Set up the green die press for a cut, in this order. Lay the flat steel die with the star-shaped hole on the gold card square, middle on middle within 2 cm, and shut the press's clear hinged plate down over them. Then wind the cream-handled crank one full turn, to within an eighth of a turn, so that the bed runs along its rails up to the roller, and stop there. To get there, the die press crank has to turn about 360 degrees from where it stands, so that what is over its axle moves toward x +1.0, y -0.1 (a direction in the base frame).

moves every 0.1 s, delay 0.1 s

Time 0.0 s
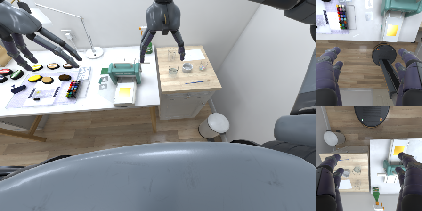C561 R503574356500600500400500491151t522413676i522587676m478587676r478413676e603523316 L395570338500600500600500509151t522588676i522412676m478412676r478588676e360514238

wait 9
Rt500501500i500499500m500499500r500501500 L500501499t500499500i500501500m500501500r500499500
R502501502500498500500t500509500i500491500m500491500r500509500 L498506498t500491500i500509500m500509500r500491500
R504502504500496500500t500512500i500488500m500488500r500512500 L496513496t500488500i500512500m500512500r500488500
R508505507500492500500t500511500i500489500m500489500r500511500 L492526492t500489500i500511500m500511500r500489500
R511507510500489500500t500508499i500490499m500490499r500510499 L489535490t500492500i500511500m500511500r500489500
R509506509500490500500t500505500i500489500m500489500r500511500 L490531491t500495500i500511500m500511500r500489500
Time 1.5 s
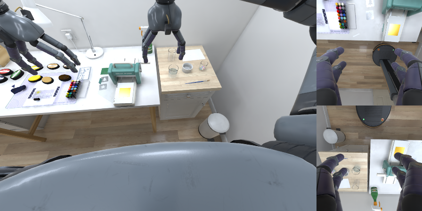C561 R504575358500600500401500484132t522424676i522576676m478576676r478424676e603524316 L393576336500600500600500509133t522576676i522424676m478424676r478576676e357520237

R506503506500493500500t500505500i500489500m500489500r500511500 L493520494t500495500i500511500m500511500r500489500
R505503504500495500500t500506500i500488500m500488500r500512500 L495515495t500494500i500511500m500511500r500489500
R506503504500495500500t500508500i500489500m500489500r500511500 L496514495t500493500i500511500m500511500r500489500
R506503505500495500500t500508500i500489500m500489500r500511500 L497514495t500492500i500511500m500511500r500489500
R505502505501495500500t500508500i500488500m500488500r500512500 L497515497t500492500i500512500m500512500r500488500e499511497
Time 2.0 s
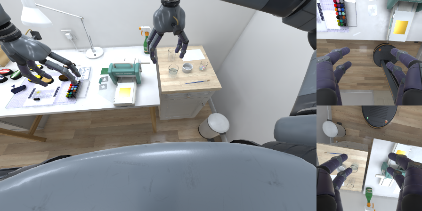C561 R508578361500600499405500469103t522435676i522558676m478558676r478442676e606527316 L389589332500600500600500509104t522565676i522442676m478442676r478558676e353540234

R506504506501493500500t500509500i500488500m500488500r500512500 L494520495t500491500i500512499m500512499r500488499e503480490
R511506510500489500500t500509500i500488500m500488500r500512500 L488531491500501500500t500491499i500512493m500512493r500488493
R515508513500486500500t500509500i500488500m500488500r500512500 L484540493500502500500t500491500i500512487m500512487r500488487
R516509514500484500500t500509500i500495500m500495500r500505500 L479542507500507500500t500491500i500506492m500506492r500494492
R515510516500484500500t500511500i500495500m500495500r500505500e504504498 L477538521500511500500t500488493i500504492m500504492r500496492
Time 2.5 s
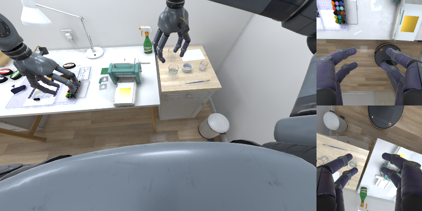C561 R514581367499600500413500451072t522449676i522540676m478540676r478460676e608531315 L383605330500600500600500506071t522552676i522461667m478461667r478539667e354534230

R512510515500486499500t500512500 L479531528500512500500t500488488i500503493m500503493r500497493
R511508513500488499500t500502500i500494499m500494499r500506499 L483524529501512500500t500489485e499560522
R511506510500488500500t500510498i500481496m500481496r500519496 L487520529501512501500t500495491e504555525
R514506510501487500500t500503499i500496499m500496499r500504499 L491522532501513501500t500497494
R516508513501486500500t500513498i500489497m500489497r500511497 L495527537500514501500t500499502i500503499m500503499r500497499
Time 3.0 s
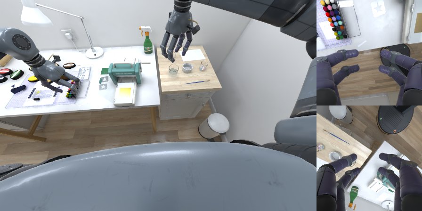C561 R521586374500600499428500430047t522462675i522529674m478529674r478471674e611533314 L374621345501600500599499483052t522536661i522465659m478465659r478535659e355564242

R516510516500484500500t500499501i500510502m500510502r500490502 L499531541500514501500t500502504i500500499m500500499r500500499
R516511517500483500500 L503534543501513501500t500500499
R516510517500483500500 L508535542501512501500i500499500m500499500r500501500
R516509515500483500500 L514533540501512501500
R516509513501485500500 L518531537501510501500t500499498
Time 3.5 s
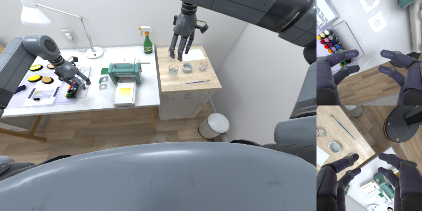C561 R530591382500600499453499412053t522463676i522536676m478536676r478464676e612537313 L374639366501600499591499459051t522535660i522465658m478465658r478535658e365582263

R514508512501487500500r500499500e503502498 L521530533501508501500
R511506510500489500500e501499499 L519525527501506501500
R507504507500492500500 L515518520501504500500
R504503504500495500500 L510510512502503500500
R503501502501497500500 L506506506
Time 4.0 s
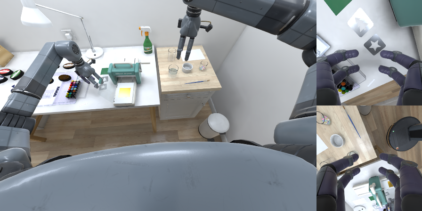C561 R535595388500600499473499404054t522463676i522536676m478536676r478463676e613538312 L383652381500600499586499448050t522535658i522465658m478465658r478535658e374587276

hold
L501500501
R500500500
hold
L500500500
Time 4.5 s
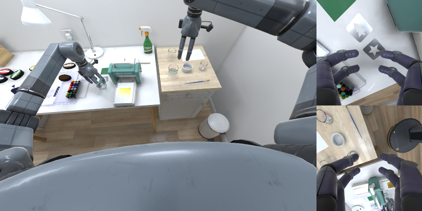C561 R536595389500600500474500403054t522463676i522536676m478536676r478463676e613538312 L384653382500600500585500448050t522535658i522465658m478465658r478535658e374588277

L503503500
L507507500
L511513500
L512518500
L508518500
